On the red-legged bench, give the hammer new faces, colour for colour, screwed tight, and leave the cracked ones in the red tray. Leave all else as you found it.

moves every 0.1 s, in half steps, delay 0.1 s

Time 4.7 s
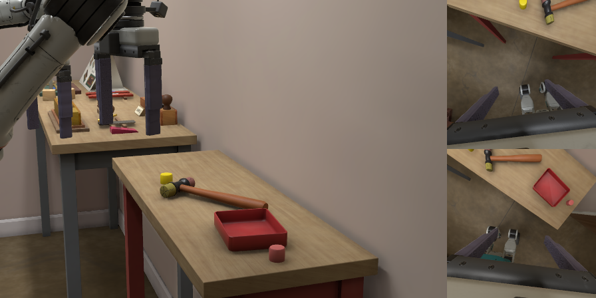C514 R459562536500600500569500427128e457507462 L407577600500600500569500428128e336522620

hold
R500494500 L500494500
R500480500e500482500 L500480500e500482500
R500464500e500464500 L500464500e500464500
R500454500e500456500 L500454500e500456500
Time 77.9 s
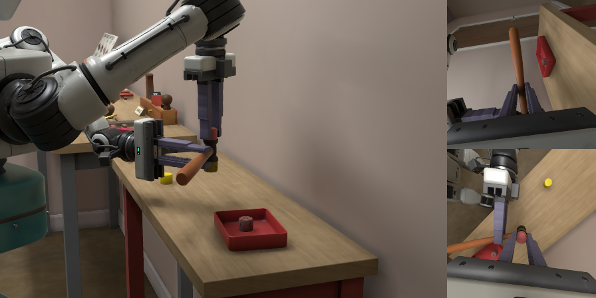C514 R495579598500600500562500579027e497510522 L493586579585500447500600500021e387534639

R500500500500542500500
R500500500500530500500
R496498501500518500500
hold
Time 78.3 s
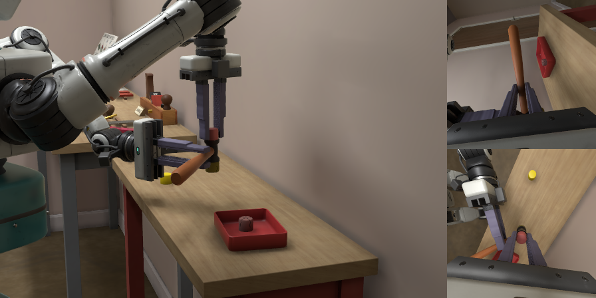C514 R495579598501600500581500559027e495508522 L493586579584500446500600500021e386535639

R496500501
hold
R500500500500500500500
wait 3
R500500500
hold
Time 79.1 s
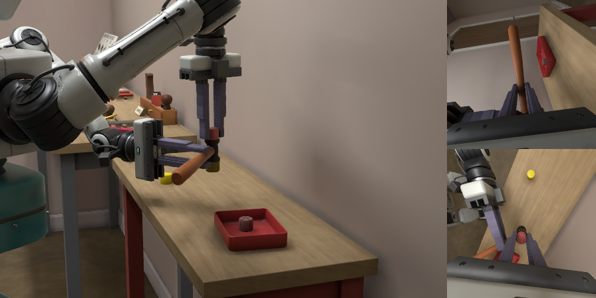C514 R495579598501600500581499558027e495507523 L493586579585500447500600500021e387535639

hold
hold
R498500499500500500523
hold
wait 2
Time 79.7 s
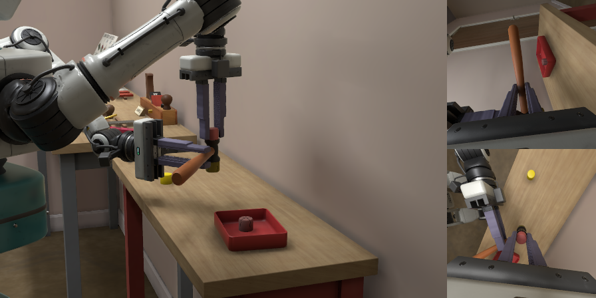C514 R495579598501600500581499559027e495507522 L493586579585500447500600500021e387535639

hold
hold
hold
R500486500500502500500
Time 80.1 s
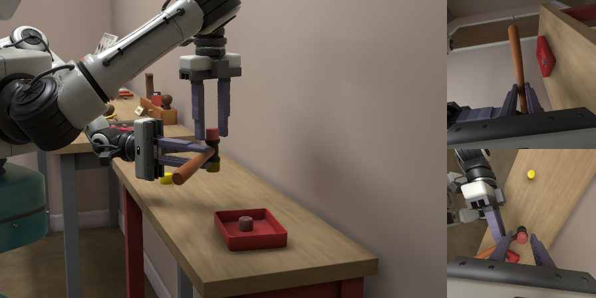C514 R495579598501600500581499558050e495507522 L493586579585500447500600500021e387534639

R496464499499504502500
R506446494
R525436483
R538430475
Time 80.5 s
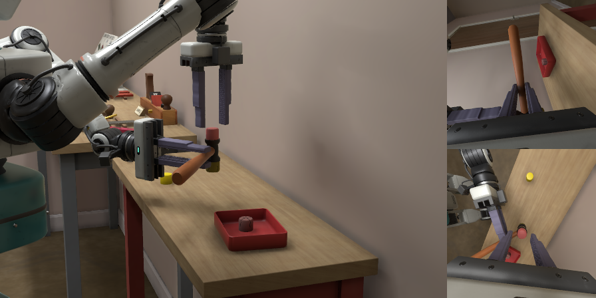C514 R496571597500600500582500557050e494505522 L493586579585500447500600500021e387534639

R544432471
R541442472 L500486500e492498506
R535454478 L500468500e481494512
R519470483 L498448499e470492519
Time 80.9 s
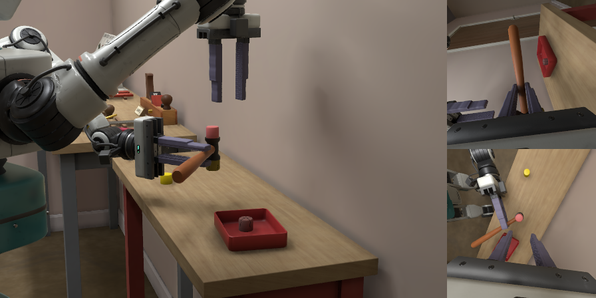C514 R505557591499600500582500557050e493503518 L493584579585500447500600500021e386534639

R501488484 L498432499e466482518
R490498480 L500430500e473474510
R487500476 L499442497e482472502
R484500473 L500464500522502484500e492476497
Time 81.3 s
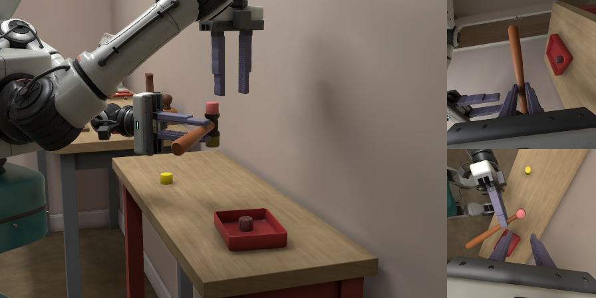C514 R505554586500600500582500557050e493502515 L493570579585501447500600500021e380530643

R482500473500502500500 L500484500558502461500e503480491
R482500473 L500498500580500447500e504494495
R485500471 L501500498585500445500e499504502
R484500473 L500498500585500445500
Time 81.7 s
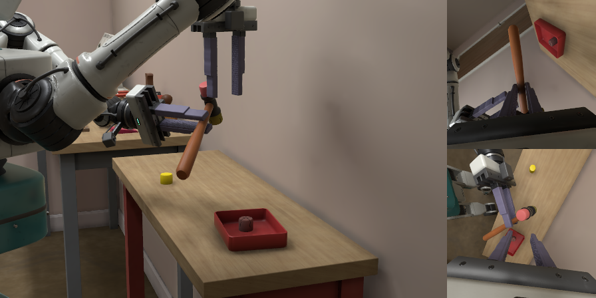C514 R502554580500600500583500556050e494502508 L493567579584500446528586544021e379526641

R482500473500502500500 L500500500587500445500e499508504
R482500473 L498500499587500445500
R482500473 L498498499585500445500
R484500473 L501498498585500445500
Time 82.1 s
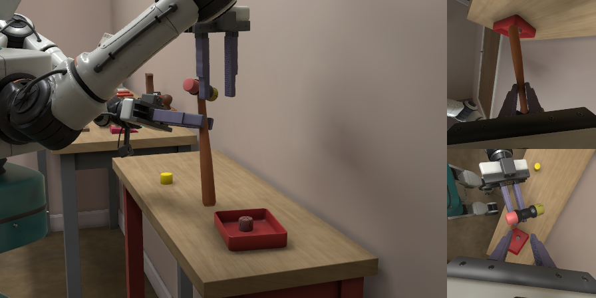C514 R498554575500600501583499556050e495502501 L493567579585500447552525582021e379527642

R485500471 L501500498587500445500e500500500
R483500471499502502500 L500500500589500446500
R482498473 L497498501587500445500e497504503
R484500473 L498498499587502445500
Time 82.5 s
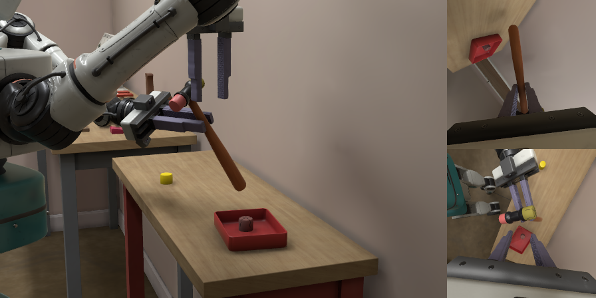C514 R494554568500600501584500555050e495503495 L493567579585500447546449573021e379526642

R484500473 L500500500587502445500
R485500476 L501498498589500444500e503500499
R488500481498502499500 L500500500587500445500
R483510494 L499512502564500461500
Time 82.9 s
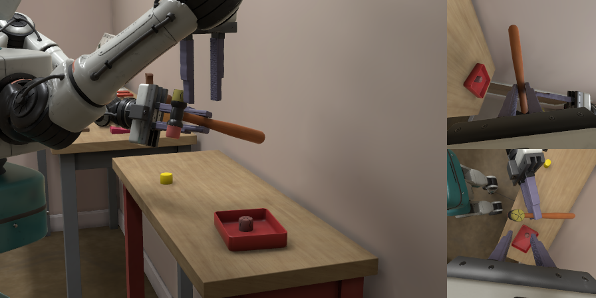C514 R491554563500600501584500555050e495504490 L493567579585500447513403521021e379526642

R474526508e497494503 L500530500529500483500
R463542521 L500548500506500496500e507548511
R454554529 L497562501e502572518
R453554530 L499562504
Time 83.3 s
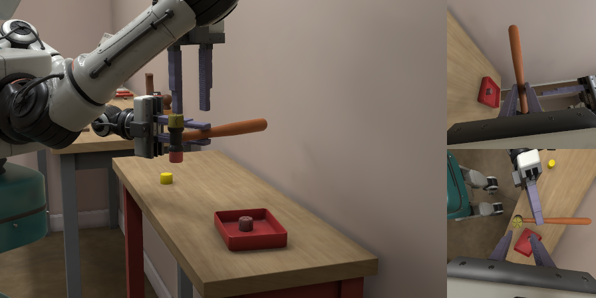C514 R484561565500600500584500554050e494503491 L493575579584500446501400500021e380531642

R462544525502502501500 L500552500
R476528515 L499534497
R490512505
hold
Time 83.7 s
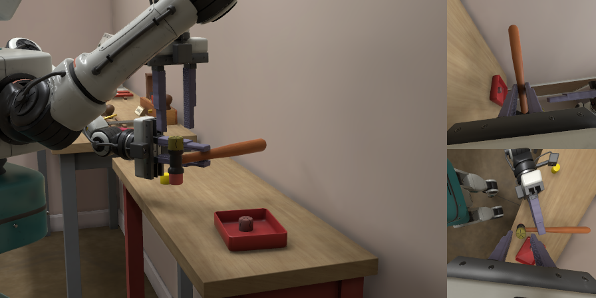C514 R477569570500600500585500553050e494502497 L493585579584500446501400500021e382541644

L500498500501500498500
hold
hold
R501506498
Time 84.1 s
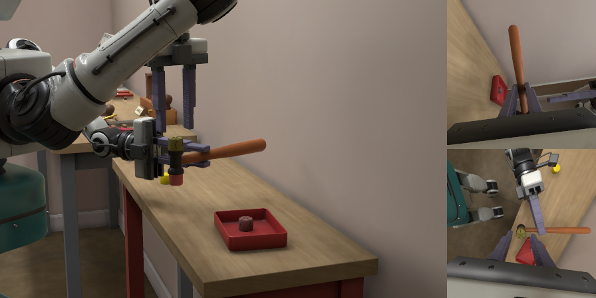C514 R477569570500600500585500553050e495502497 L493585579584500446500400500021e382542644

R501516496500500500494
R503526497500502500500
R503532499499504502491
R500530500
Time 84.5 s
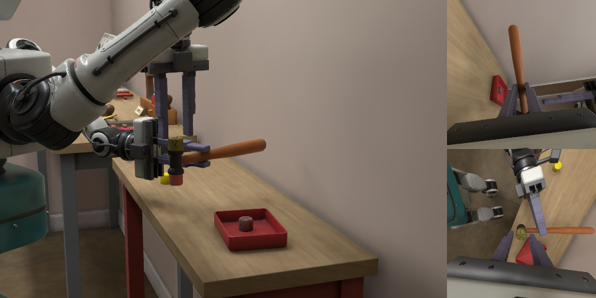C514 R478574569500600500585500552041e495503496 L493585579584500446500400500021e382542644

R498524499500502500500
R498514499
R500504500500502500500
R500500500
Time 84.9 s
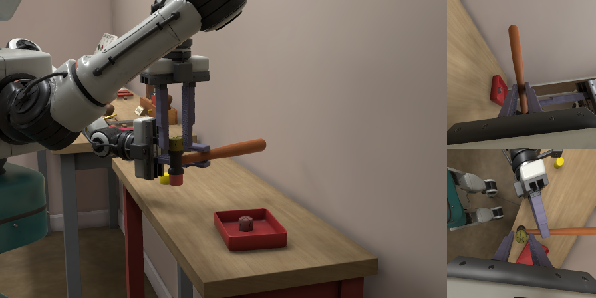C514 R478578569500600500586500551041e497505497 L493585579584500446500400500021e382542644

R500500500500500500460
hold
hold
hold
hold
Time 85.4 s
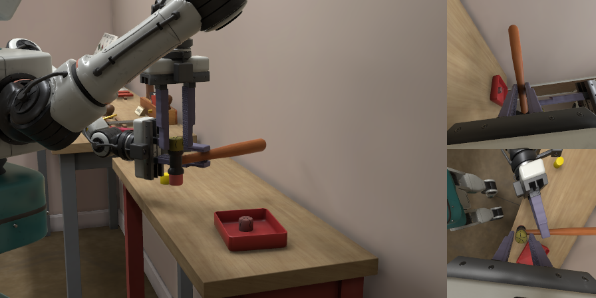C514 R478578569499600500586501551033e497505497 L493585579584500446500400500021e382542644

hold
hold
R500500500500472500500
R500500500500428500500
R500500500500398500500e511516504
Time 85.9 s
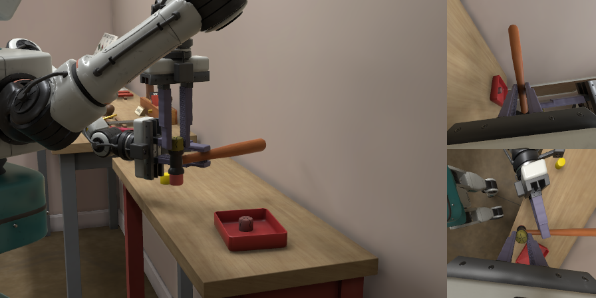C514 R478578569500600500582501557029e497506497 L493585579585500447500400500021e382542644

R500500500500390500500
R500500500500390500500
R500500500500390500500
R500500500500390500500e509518503
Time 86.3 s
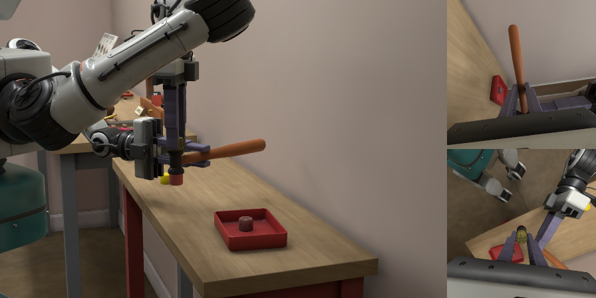C514 R478578569500600500517500599029e500510498 L493585579584500446500400500021e382542644

R500500500500390500500
R500498500500390500500
R500500500500390500500e509516503 L500498500503500499500
R500500500500392500500
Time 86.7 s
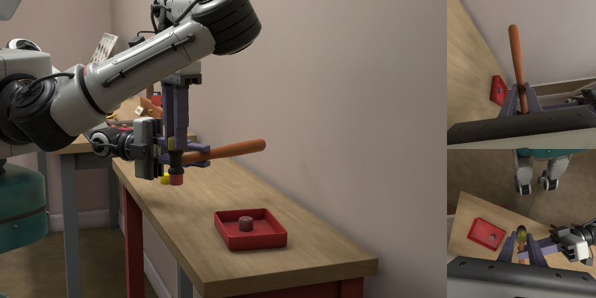C514 R478578569500600500438500579029e502515499 L493585579584500446500400501021e382542644

R500500500499392502500 L500500500
R500500500497390501500
R500500500498390499500e506512506
R498500499500390500500
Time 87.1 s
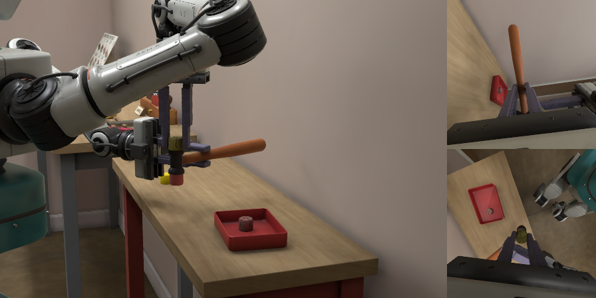C514 R478578570500600500400500498029e505519500 L493585579584500446500400500021e382542644

R499500497500390500500
R501500498498392499500e505512504
R500498500498392499500
R500498500498390499500
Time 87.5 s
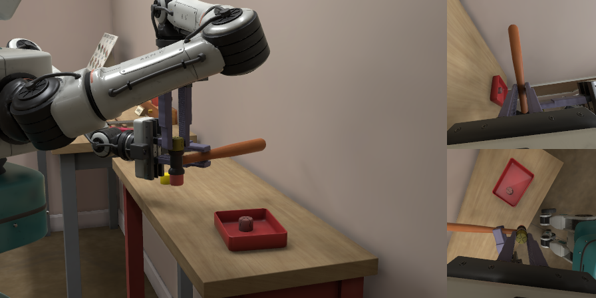C514 R478578569500600500434500425029e506523501 L493585579585500447500400500021e382542644

R500500500498390499500
R502500501500390500500e502508505
R500500500500390500500
R500498500498392499500
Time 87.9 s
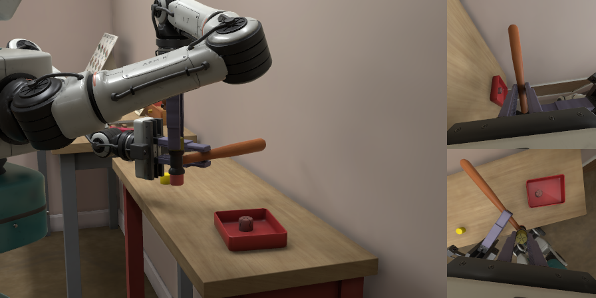C514 R478578569500600500501500400029e507525501 L493585579585500447500400500021e382542644

R500500500498392499500
R502500501500390500500e503514510
R500500500500390500500
R500498500500390500500e502510507
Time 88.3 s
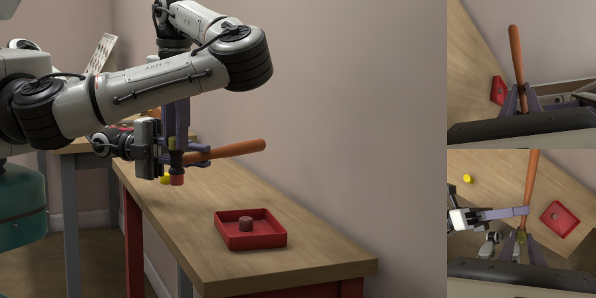C514 R478578569499600500574500433029e508529503 L493585579584500446500400500021e382542644

R500498500500390500500
R500498500500420500500
R499500502501464498500
R499500502
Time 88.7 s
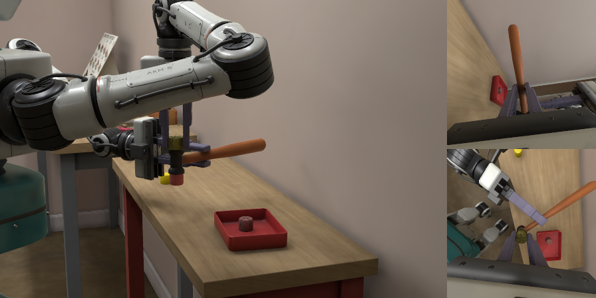C514 R478578569499600500600501500029e509531504 L493585579584500446500400500021e382542644

hold
R500500500500500500510
hold
hold
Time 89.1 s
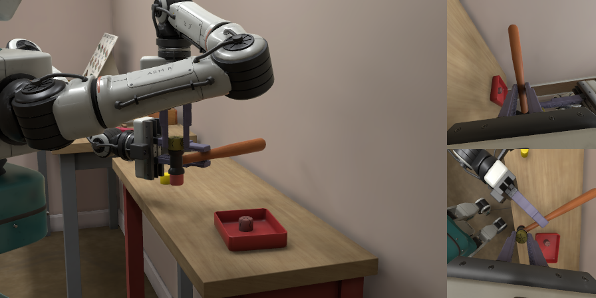C514 R478578569500600500600500505029e509532504 L493585579584500446500400500021e382542644

hold
hold
R500500500500530500500
R500500500500574500500e497486497
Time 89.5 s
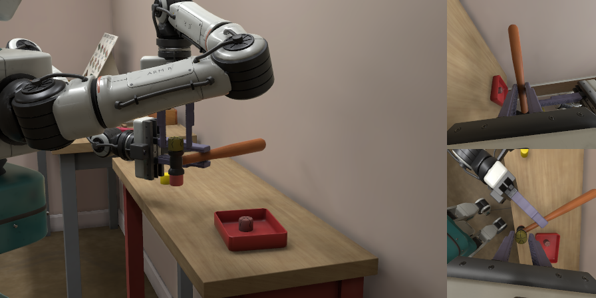C514 R478578569500600500600500502039e509532504 L493585579584500446500400499021e382542644

R500498500500602500500
R498500499500610500500
R500500500500612500500e496486494
R500500500500610500500
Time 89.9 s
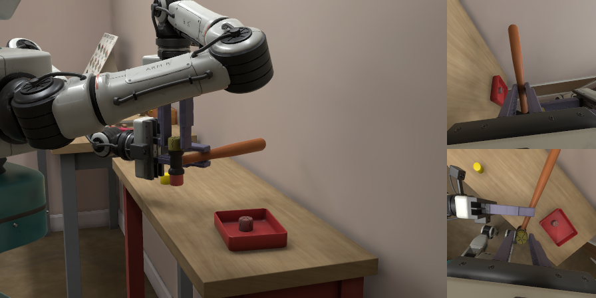C514 R478578569500600500574500433039e508529503 L493585579584500446500400499021e382541644

R500498500500610500500e494482494
R500500500500610500500
R500500500500612500500
R500500500500612500500e496484494
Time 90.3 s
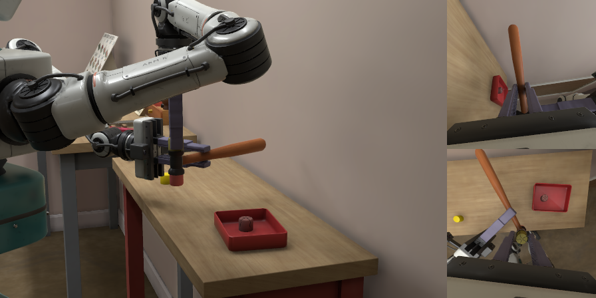C514 R478578569500600500500500400039e507525502 L493585579584500446500400499021e382542644

R500500500500610500500
R498500499500610500500
R498500499500610500500e493482491
R500500500500610500500
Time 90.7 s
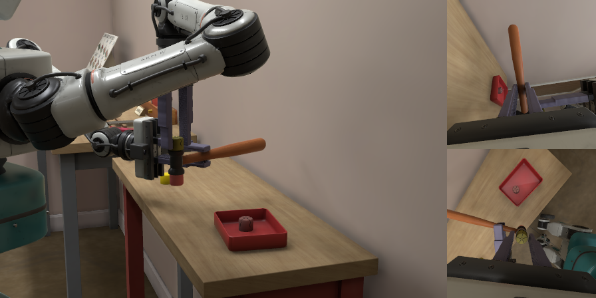C514 R478578569500600499425499434039e506522501 L493585579584500446500400499021e382541644

R500498500500610500500
R500500500500610500500
R500500500501612498500e492480493
R500500500501612498500
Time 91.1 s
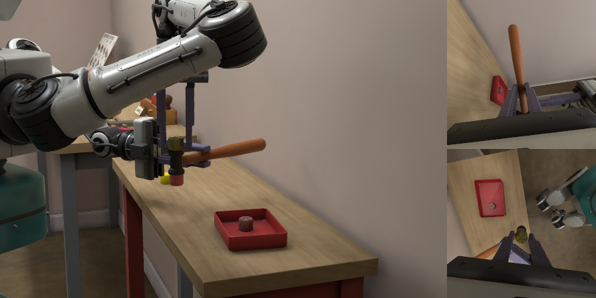C514 R478578569500600499401500511039e505519500 L493585579584500446500400499021e382542644

R500500500500610500500
R500500500500610500500e489478494
R500498500500610500500
R498498499500610500500
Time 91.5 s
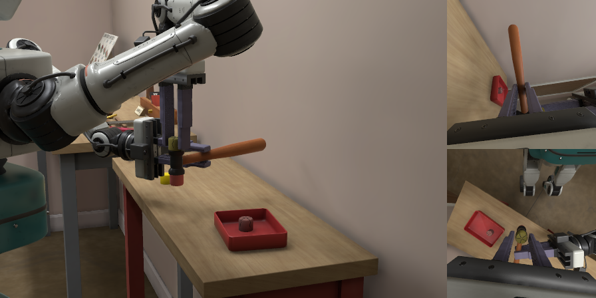C514 R478578569500600500442500581039e503515499 L493585579584500446500400499021e382541644

R500500500500610500500
R500500500500610500500e486476497
R500500500500582500500
R500500500500538500500
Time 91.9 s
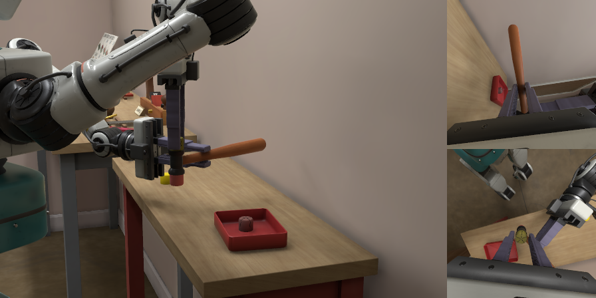C514 R478578569500600500519500598039e500510498 L493585579584500446500400499021e382541644

hold
R500500500500500500461
hold
hold
hold
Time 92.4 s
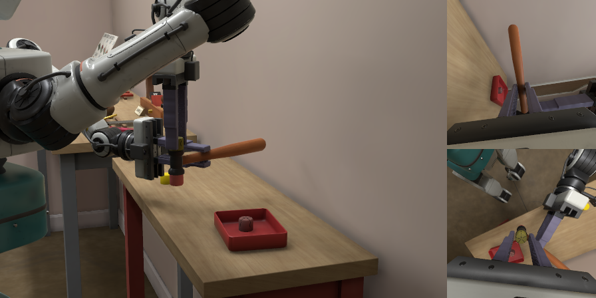C514 R478578569500600500527500596039e500509497 L493585579584500446500400499021e382541644

hold
hold
hold
R500500500500470500500
R500500500500426500500
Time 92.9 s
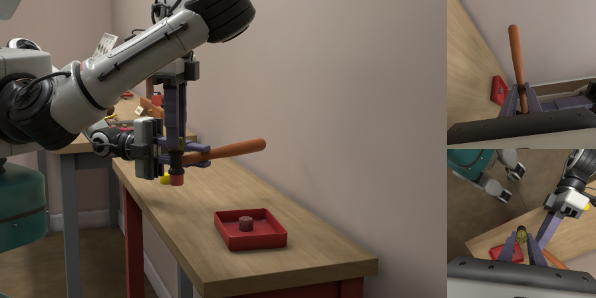C514 R478578569499600500527500596029e500509497 L493585579584500446500400499021e382541644

R500500500500398500500
R500500500500390500500e509516505
R500500500500390500500
R500500500500390500500
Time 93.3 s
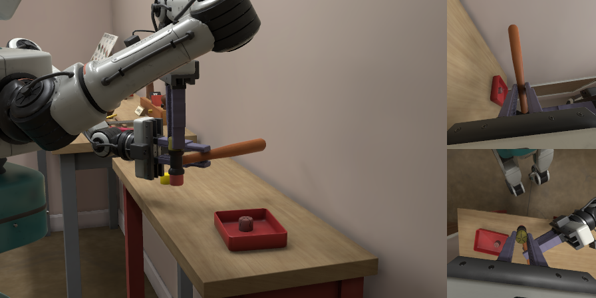C514 R478578569500600500461500592029e502513498 L493585579584500446500400500021e382541644

R500500500500388500500
R500500500499388502500e507516505
R500500500499390502500
R500500500500390500500
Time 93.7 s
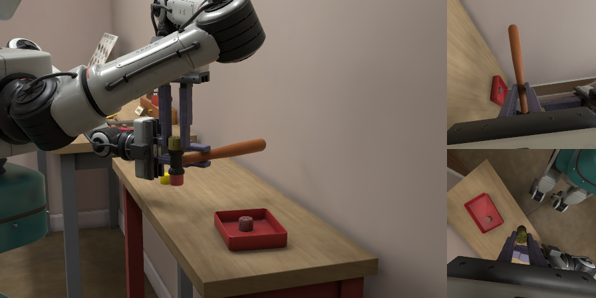C514 R478578569500600500405500532029e504517499 L493585579584500446500400500021e382542644

R500500500500390500500e507514505
R500500500499388502500
R498500499497388501500
R500500500498390499500e506514508
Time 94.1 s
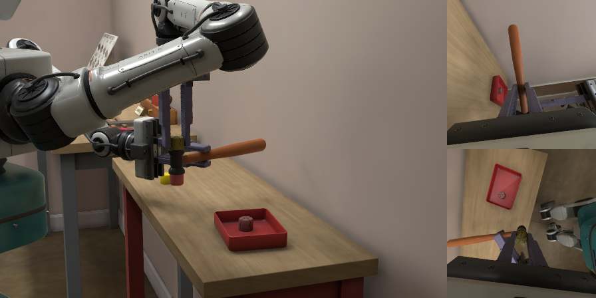C514 R478577569500600500413500451029e505521500 L493585579585500447500400500021e382541644

R500500500500390500500
R500500500497390501500
R500500500498388499500e504512508
R500502500498388499500
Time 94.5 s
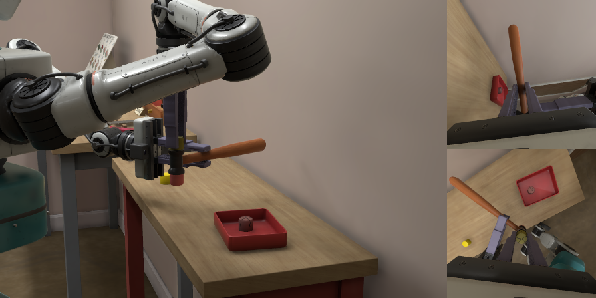C514 R478577569500600500477500403029e507525502 L493585579584500446500400500021e382542644

R500500500498390499500
R500500500498390499500e504510508
R500500500498418499500
R500500500498462499500
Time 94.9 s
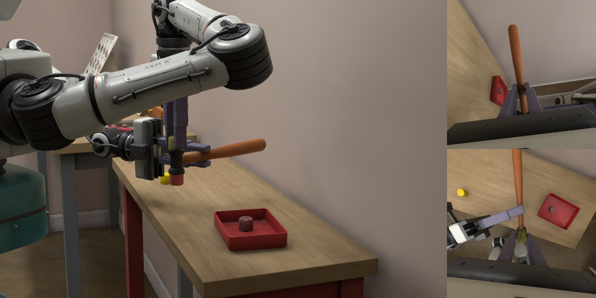C514 R478577569500600500557500418029e508528503 L493585579584499446499400500021e382542644

hold
hold
R500500500500502500510
hold
